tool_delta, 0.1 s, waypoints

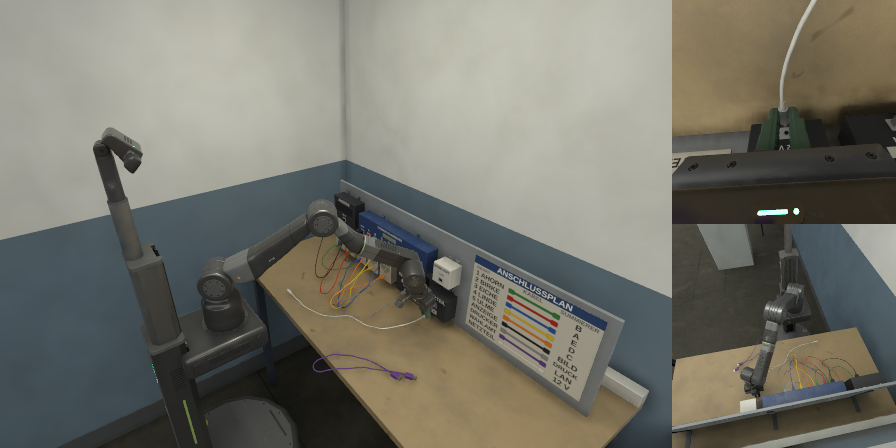R 313 991 1185, 30 93 20, -54 0 84, 11. Base. Camera 1053, -1 45 89, 100 3 0

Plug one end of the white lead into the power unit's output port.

R483498507500501500489 B500500500
